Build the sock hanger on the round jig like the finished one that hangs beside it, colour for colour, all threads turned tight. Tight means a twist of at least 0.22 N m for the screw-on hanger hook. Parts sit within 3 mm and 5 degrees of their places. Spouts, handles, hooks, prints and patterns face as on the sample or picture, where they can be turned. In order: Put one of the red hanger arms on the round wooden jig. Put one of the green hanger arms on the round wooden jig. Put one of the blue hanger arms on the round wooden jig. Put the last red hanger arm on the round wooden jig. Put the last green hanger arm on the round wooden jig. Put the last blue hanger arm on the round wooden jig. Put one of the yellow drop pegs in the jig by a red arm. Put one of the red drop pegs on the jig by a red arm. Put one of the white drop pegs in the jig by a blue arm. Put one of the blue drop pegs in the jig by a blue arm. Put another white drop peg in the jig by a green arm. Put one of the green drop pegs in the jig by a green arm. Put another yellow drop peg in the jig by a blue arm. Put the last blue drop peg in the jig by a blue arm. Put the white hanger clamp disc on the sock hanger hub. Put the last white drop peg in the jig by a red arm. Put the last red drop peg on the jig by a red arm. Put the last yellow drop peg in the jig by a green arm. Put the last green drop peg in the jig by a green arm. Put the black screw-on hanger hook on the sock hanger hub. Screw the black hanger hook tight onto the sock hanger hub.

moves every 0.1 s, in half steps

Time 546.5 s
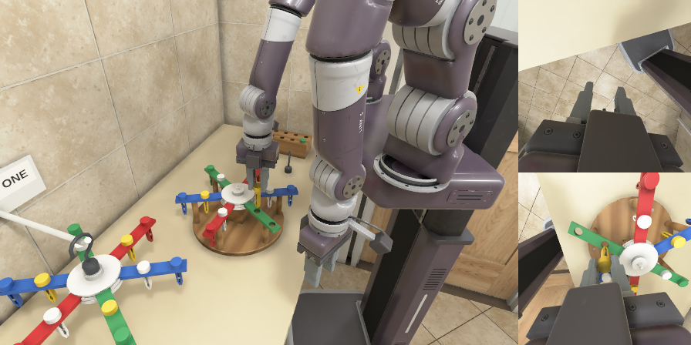C534 R498620408500600501403500526023e525501428 L528622343500600500571500570038e526495342

R503498504
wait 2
R500506500
R499514497
R499528497
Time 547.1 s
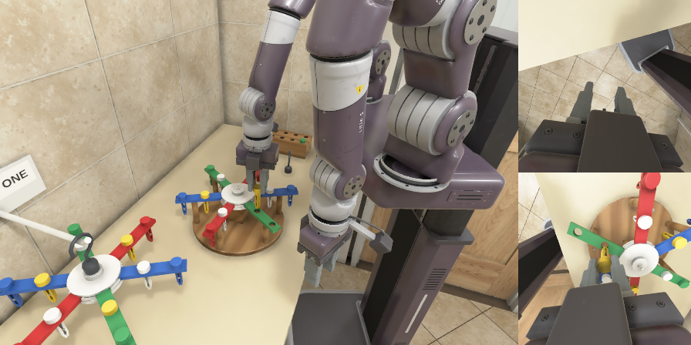C534 R498621408501600501403500526023e524502427 L528622343500600500571500570038e526495342

R500542500
R502562501
R502572501
R503556504
